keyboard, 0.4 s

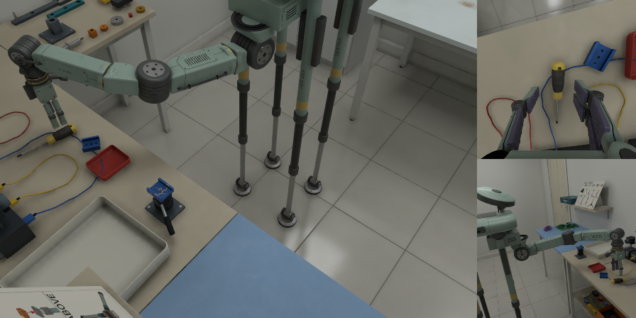R -608 929 976, -3 100 0, 61 2 -79, 62. Base. Camera 1025, -1 76 65, 100 1 0

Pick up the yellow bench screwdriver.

> a2 f2 s2 l1
